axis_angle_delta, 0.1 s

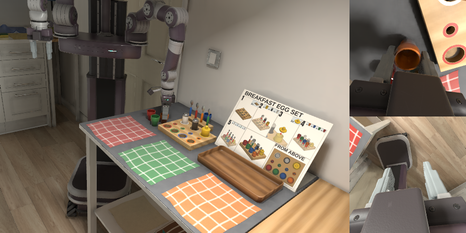R 327 -222 1116, 0 1 -100, 0 -100 -1, 55. L 283 368 847, 0 0 -100, 100 4 0, 45. Base. Camera 1655 275 1474, -90 10 -42, 6 99 11

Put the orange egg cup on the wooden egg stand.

right position: 0.0 0.0 0.0
left position: 0.0 0.0 0.9; gripper: 3.5
base: 0.0 0.0 0.0
